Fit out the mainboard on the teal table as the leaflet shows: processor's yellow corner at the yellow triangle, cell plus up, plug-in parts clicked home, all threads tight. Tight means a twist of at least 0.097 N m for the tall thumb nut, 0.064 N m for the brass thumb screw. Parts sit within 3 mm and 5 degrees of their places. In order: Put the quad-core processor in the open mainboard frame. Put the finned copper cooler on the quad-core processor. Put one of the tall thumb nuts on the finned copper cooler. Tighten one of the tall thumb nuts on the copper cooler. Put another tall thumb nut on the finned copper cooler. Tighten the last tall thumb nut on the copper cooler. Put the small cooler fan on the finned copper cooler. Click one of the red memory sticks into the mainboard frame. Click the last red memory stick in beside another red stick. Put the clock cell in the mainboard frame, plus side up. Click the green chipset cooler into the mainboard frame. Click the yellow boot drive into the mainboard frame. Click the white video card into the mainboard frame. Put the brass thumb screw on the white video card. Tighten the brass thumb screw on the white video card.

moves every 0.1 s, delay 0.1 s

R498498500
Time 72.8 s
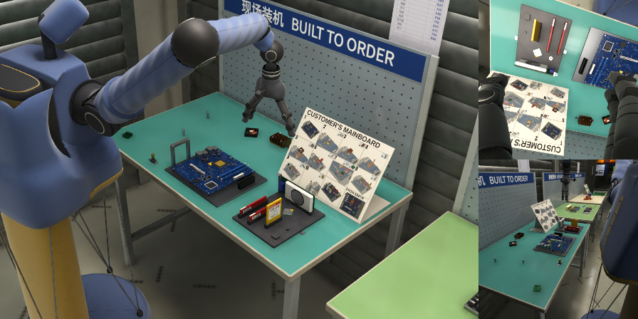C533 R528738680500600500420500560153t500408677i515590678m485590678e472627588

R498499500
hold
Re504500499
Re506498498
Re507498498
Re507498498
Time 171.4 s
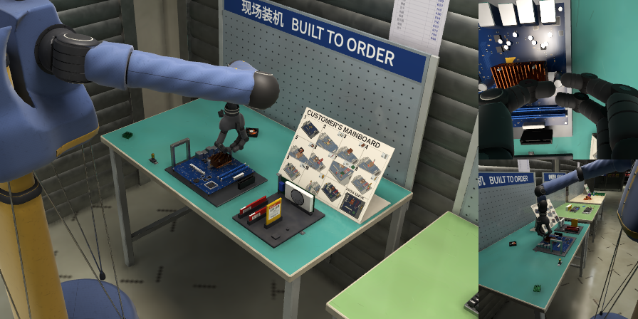C533 R495810750499600500582501557003t500485659i515513661m485506658e516690650

hold
R500498499500493499500t500504498i500495497
R501498499500486499500t500501499i500498499
R502498499500476499500t500499500i500501500m500501500
R502498500500466500500t500498500i500503500m500502500
R501498501500458500500t500496500i500504500m500504500e501494503
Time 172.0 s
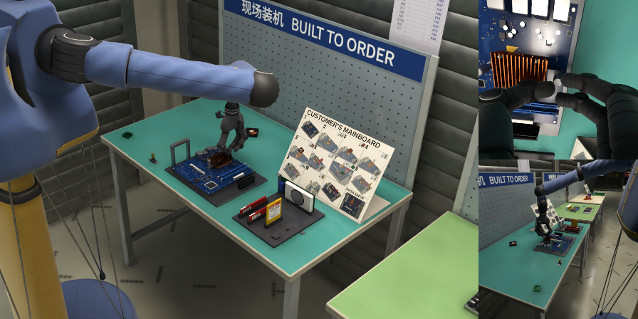C533 R496809750500600500564500577004t500484659i515513661m485507658e516690651

R500499502500454500500i500505500m500509501
R499498503501452499500e501492505
R498499503501452499500t500500499m500506501
R498498504500452500500i500500499m500503501e501491508
R498498503500450500500m500502501e501491508
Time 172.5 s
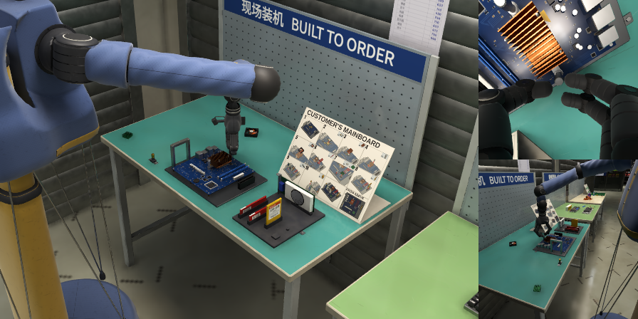C533 R497810752500600500483500599014t500481659i515518661m485516659e517686653

R497498503500450499500
R496498503501450499500
R496499502500450500500e501491505
R496499501500450500500e501489506
R495498501500450499500
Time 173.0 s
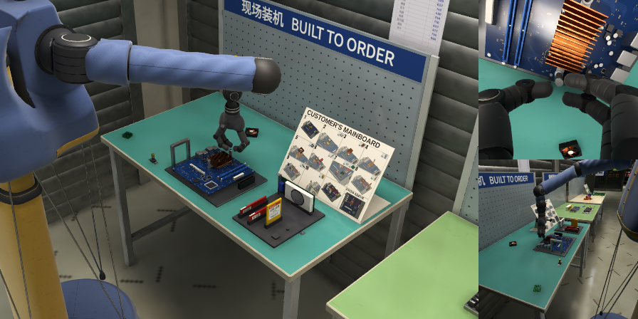C533 R496810753500600500411500545014t500481658i515517660m485517660e517681657

R494498500500450499500
R495498500501450499500e500492505
R496498499501449500500e501489502
R495498498500450500500e500492504
R496498497500450499500e500492504
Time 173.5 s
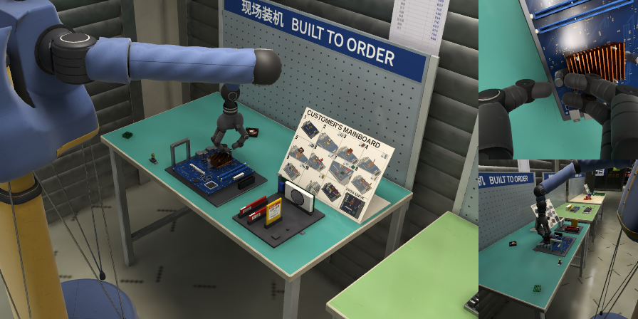C533 R494810753500600500411500454014t500481658i515517660m485517660e518675659

R497499498501450499500e500490504
R497500496500449500500
R498497496500450500500
R498498497501452500500e500491502
R499498497501452499500
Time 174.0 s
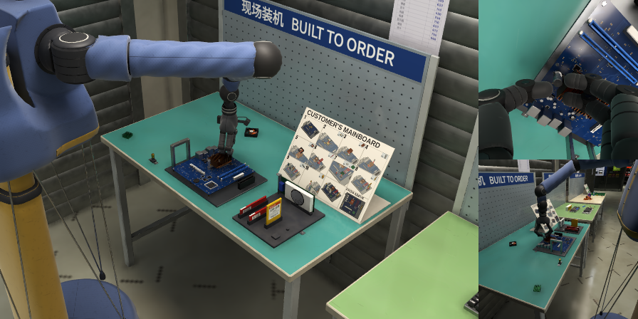C533 R493810751500600500484500401014t500481658i515517660m485517660e518670661

R499498497500452499500
R499498497500452500500e500490504
R500499497500452500500
R501499498501452500500
R502498498501453499500e499489505
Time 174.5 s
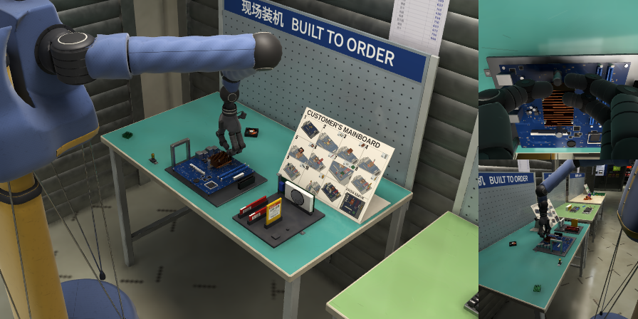C533 R493809750500600500567500426014t500481658i515517660m485517660e518664663

R502498498500454499500
R501498499500459500500
R500499499500468500500e501509494
R500498499500482500500
R500499499500494500500
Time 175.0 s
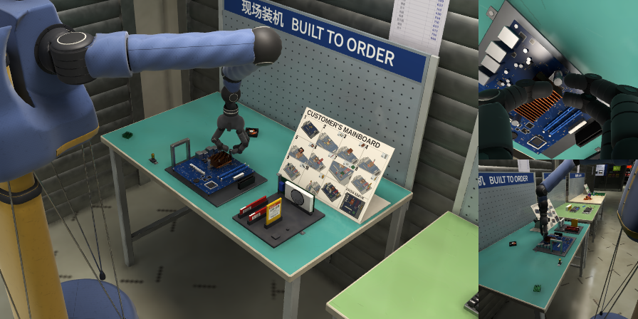C533 R495809749500600500599500488014t500481658i515517660m485517660e518660664

hold
hold
hold
hold
hold
R498498500
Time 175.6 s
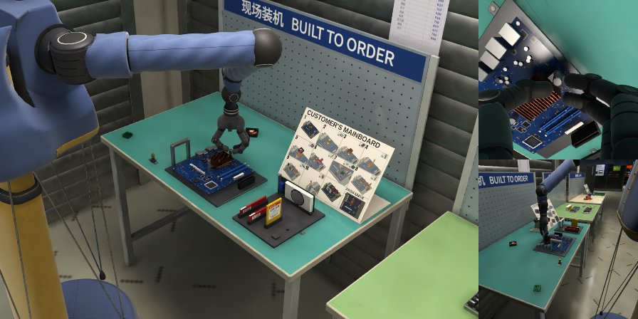C533 R495809749500600500600500490014t500481658i515517660m485517660e518661664

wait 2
R499498500
hold
Rt500505500i500495500m500495500
R498500499500502499500
R498500499500503499500m500495500
R499499499500502500500t500499500i500495500m500495500
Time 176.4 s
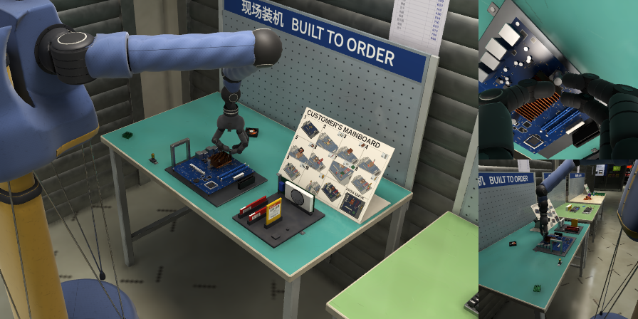C533 R495810749500600500599500489007t500484658i515514660m485513660e518661664

Ri500500501m500495500
R499499500i500501500m500495500
Rt500502499i500499499m500500499
R498498500500501500500t500505498i500496498m500499499
R498498500500509500500t500507497i500494497m500498498
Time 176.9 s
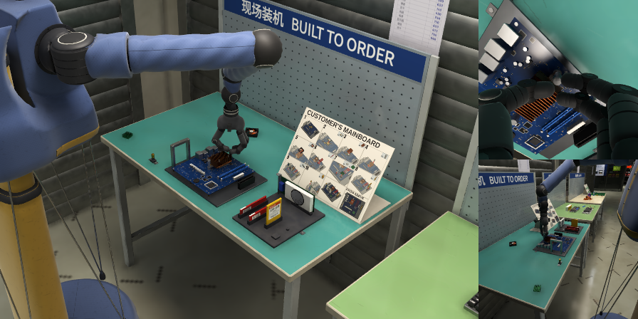C533 R495810749500600500599500487004t500484658i515513660m485508659e518661663

R497498500500522500500t500501499i500499499m500500501
R497498501500534500500t500503499i500497499m500499500
R496499502500543500500t500505497i500495497m500498499
R497499502500548500500t500506497m500497498
R497499503499550500500t500507496i500494497m500496498e500513498
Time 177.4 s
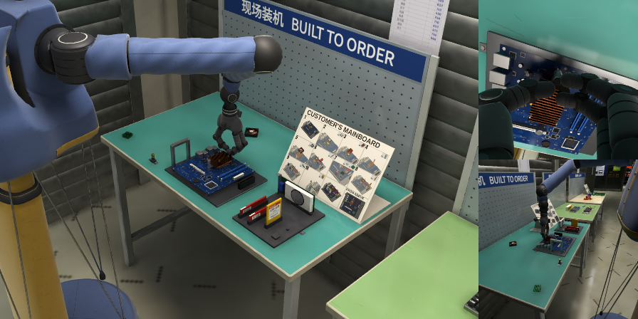C533 R493810749500600500578500437003t500484659i515513660m485506659e518665661

R498499503499550500500
R499499504500550500500e500511497
R500499503500550500500t500506497e500511496
R501499503500550500500
R502499503499549500500
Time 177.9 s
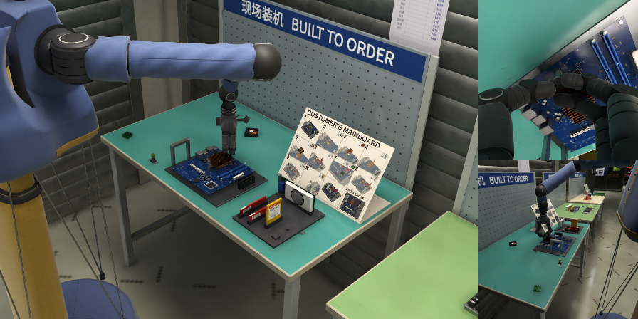C533 R492810751500600500497500400001t500485659i515513660m485503657e518671660

R502499502499549500500e500510496
R503499502500550500500
R503499501500550500500
R503499500500549500500e499511496
R504499499500550500500
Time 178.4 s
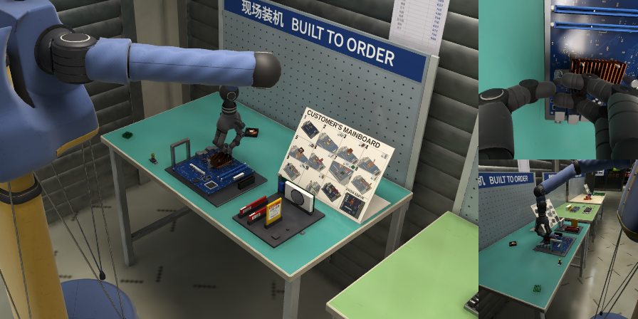C533 R493809753500600500419500441001t500485659i515513661m485503657e518677659

R504499499499550501500
R503499498499549501500e499510496
R503499497500550500500
R503499497500549500500
R502499496499549500500e499510495
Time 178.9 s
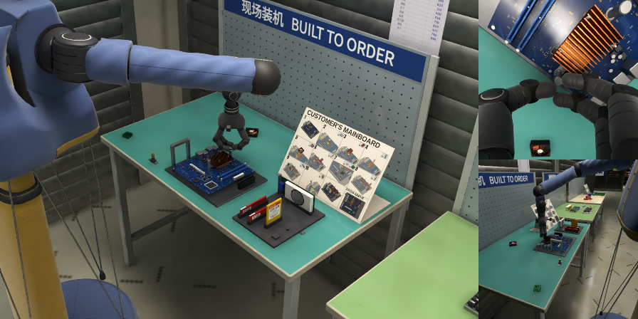C533 R495809754500600500404499529000t500486659i515514661m485503657e517682656

R502499496499550500500e499508496
R501499496500549500500e499509493
R501499495500549500500e499509492
R500499495499550500500e499509493
R500499496499550501500e499508493
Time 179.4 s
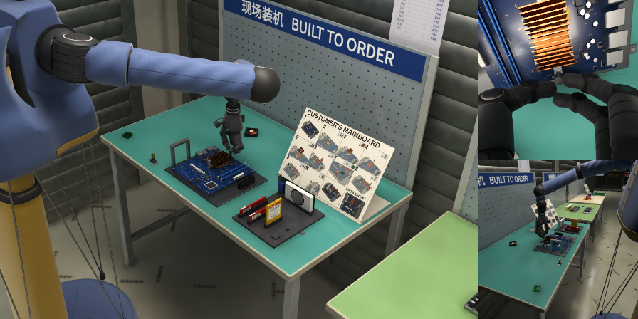C533 R497810752500600500465500594000t500486659i515514661m485503657e517686653

R499499496500549501500e499508492
R499498496500549500500t500506497i500490496
R498498497499550500500
R498499497499549500500e499506496
R497499498500542500500e501494500
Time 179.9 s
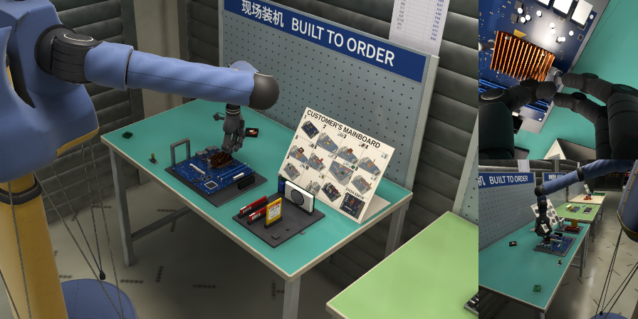C533 R496809750500600500553500584000t500486659i515514661m485503657e516691650

R498499498500534500500
R498499499500520500500e500498501
R499499500
hold
hold
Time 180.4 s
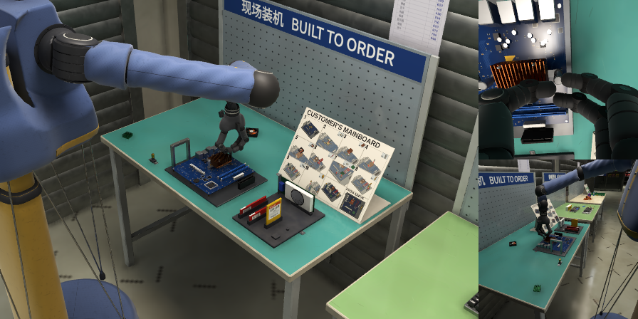C533 R496809750500600500583500556000t500485659i515513661m485503657e516689650

R499498500500500500500
hold
hold
hold
R499498500500500500500
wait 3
R499499500500493499500t500505497i500494497
